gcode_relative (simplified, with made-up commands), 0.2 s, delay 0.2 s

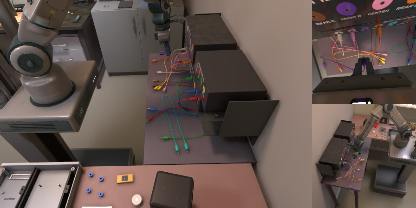R 503 296 953, 18 1 -98, -6 -100 -2, 11. Base. Camera 476 -540 1427, -4 71 -70, 100 1 -4

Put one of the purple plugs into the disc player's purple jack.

G91 G1 X1.1 Y-0.7 Z-0.8 A0.0 B0.0 C0.0 S0.1
